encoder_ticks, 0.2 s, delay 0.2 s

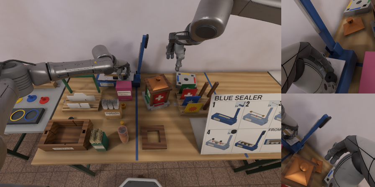R joints 85 61 -65 113 -111 76 -117, 584 -114 323, 0 0 -100, 98 19 0, 64, tips 12 11 134, 26 91 135, 7 91 136, -11 43 71. L joints 63 46 -76 90 61 -41 24, 738 133 83, 0 1 -100, -75 66 1, 18, tips 16 -34 133, 26 -70 135, 7 -68 135, -11 -44 65. Torso joints 761. Base. Head 2 50. Camera 134 4 654, 63 3 -77, 4 -100 0
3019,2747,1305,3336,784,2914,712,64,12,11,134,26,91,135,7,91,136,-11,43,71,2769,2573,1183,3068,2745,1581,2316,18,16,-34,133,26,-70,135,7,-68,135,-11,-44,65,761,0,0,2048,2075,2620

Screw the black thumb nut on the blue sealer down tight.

3019,2747,1305,3336,784,2915,713,64,12,10,134,26,91,135,7,91,136,-11,43,70,2816,2509,1258,2853,3245,1442,1519,3,17,-51,128,24,-59,132,7,-58,131,-11,-45,61,761,0,0,2048,2075,2620
